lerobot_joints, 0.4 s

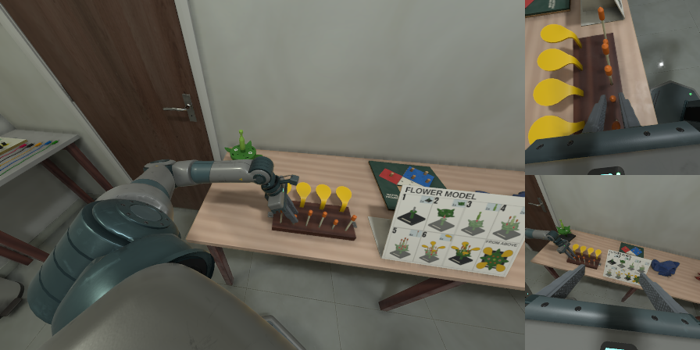R joints 30 100 36 123 -50 84 14, 352 -359 1479, 63 46 -62, 60 -80 2, 128. L joints 34 57 -48 130 -118 71 2, 490 197 921, 26 -43 -87, -85 -52 0, 29. Torso joints 785. Base. Head 39 44. Camera 117 51 1514, 55 46 -70, 63 -77 0
{"right_j1.pos": 30.1, "right_j2.pos": 99.6, "right_j3.pos": 35.5, "right_j4.pos": 122.7, "right_j5.pos": -49.9, "right_j6.pos": 83.8, "right_j7.pos": 13.6, "right_grip.pos": 100, "left_j1.pos": 33.8, "left_j2.pos": 56.5, "left_j3.pos": -48.4, "left_j4.pos": 130.1, "left_j5.pos": -117.7, "left_j6.pos": 70.5, "left_j7.pos": 1.5, "left_grip.pos": 22, "t1.pos": 785.2, "forward.pos": 0.0, "left.pos": 0.0, "turn_left.pos": 0.0, "pan.pos": 39.3, "tilt.pos": 44.1}

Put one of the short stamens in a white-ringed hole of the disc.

{"right_j1.pos": 30.1, "right_j2.pos": 99.5, "right_j3.pos": 35.5, "right_j4.pos": 122.7, "right_j5.pos": -49.9, "right_j6.pos": 83.9, "right_j7.pos": 13.6, "right_grip.pos": 100, "left_j1.pos": 34.4, "left_j2.pos": 56.6, "left_j3.pos": -48.1, "left_j4.pos": 130.7, "left_j5.pos": -117.1, "left_j6.pos": 71.2, "left_j7.pos": 2.0, "left_grip.pos": 0, "t1.pos": 785.2, "forward.pos": 0.0, "left.pos": 0.0, "turn_left.pos": 0.0, "pan.pos": 39.3, "tilt.pos": 44.0}
